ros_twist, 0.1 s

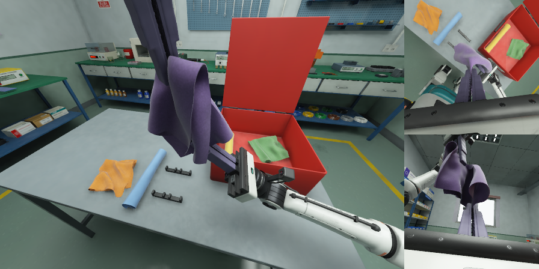R 384 77 1106, 1 81 59, 100 -1 0, 3. L 333 101 1270, 23 -5 -97, 74 -64 21, 4. Base. Head 12 38. Camera 154 18 1314, 77 16 -62, 21 -98 0

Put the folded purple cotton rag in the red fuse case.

right_twist: {linear: {x: 0.003, y: -0.056, z: 0.014}, angular: {x: -0.39, y: -0.01, z: -0.01}}
right_gripper: {position: 0.005}
left_twist: {linear: {x: 0.014, y: 0.001, z: -0.017}, angular: {x: 0.04, y: 0.05, z: -0.43}}
left_gripper: {position: 0.006}
cmd_vel: {linear: {x: 0.000, y: 0.000}, angular: {z: 0.00}}
head: {pan: 0.00, tilt: 0.00}
